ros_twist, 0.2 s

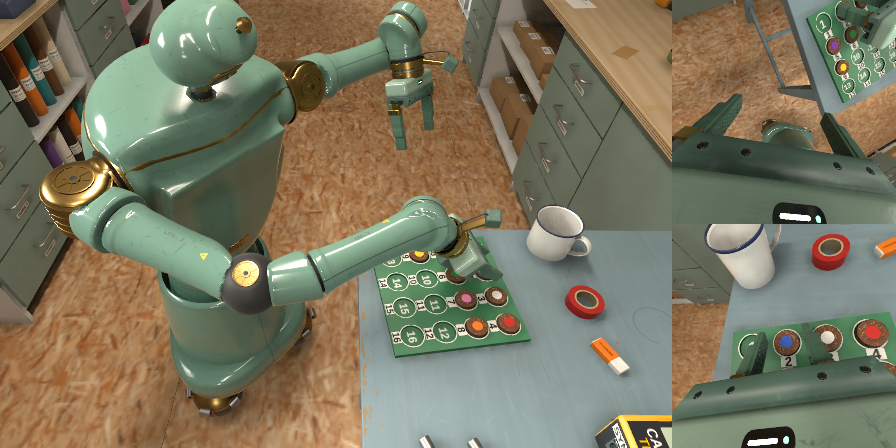R 653 227 39, 43 59 -69, 81 -59 0, 48. L 392 336 152, 36 -11 -92, 8 -99 15, 110. Camera 792 -361 709, -46 51 -73, 74 67 0

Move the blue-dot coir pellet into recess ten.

right_twist: {linear: {x: -0.001, y: -0.001, z: -0.012}, angular: {x: 0.00, y: 0.00, z: 0.00}}
right_gripper: {position: 0.048}
left_twist: {linear: {x: 0.000, y: 0.000, z: 0.000}, angular: {x: 0.00, y: 0.00, z: 0.00}}
left_gripper: {position: 0.110}
